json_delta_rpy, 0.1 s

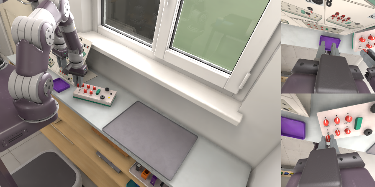R 381 19 832, 0 0 -100, 44 -90 0, 16. L 401 191 861, 0 0 -100, 0 -100 0, 22. Base. Camera -138 -718 1507, 66 40 -63, 60 -79 13

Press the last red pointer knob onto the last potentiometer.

{"right": {"position": {"x": 0.1, "y": 0.0, "z": -6.0}, "grip": 0.00}}
